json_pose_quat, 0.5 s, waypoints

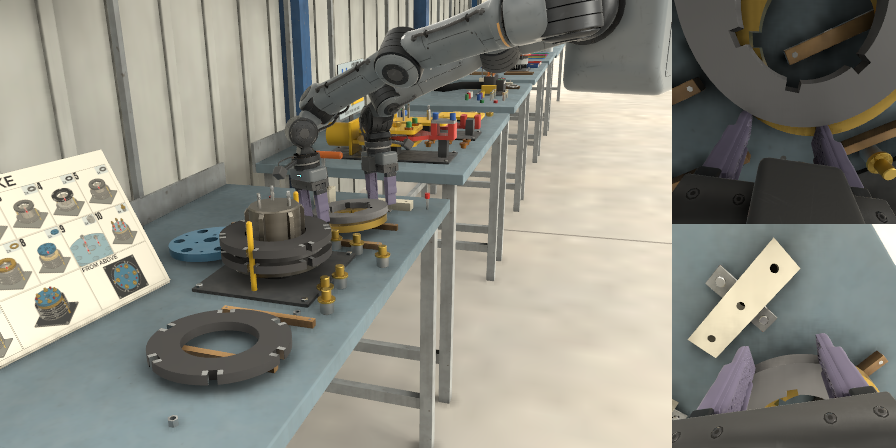R 577 36 45, -9 4 -100, -96 26 10, 64. L 631 237 41, -10 -5 -99, -96 25 9, 64. Base. Camera -388 1354 523, 62 -72 -32, -77 -64 -3
{"right": {"position": [0.577, 0.036, 0.045], "rotation": [0.024, 0.606, -0.794, -0.042], "gripper": 0.064}, "left": {"position": [0.631, 0.237, 0.041], "rotation": [0.056, 0.611, -0.790, -0.011], "gripper": 0.064}, "base": [0.000, 0.000, 0.000]}

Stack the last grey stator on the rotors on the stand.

{"right": {"position": [0.580, 0.044, 0.056], "rotation": [0.014, 0.603, -0.796, -0.047]}, "left": {"position": [0.629, 0.226, 0.050], "rotation": [0.067, 0.605, -0.793, -0.005]}}
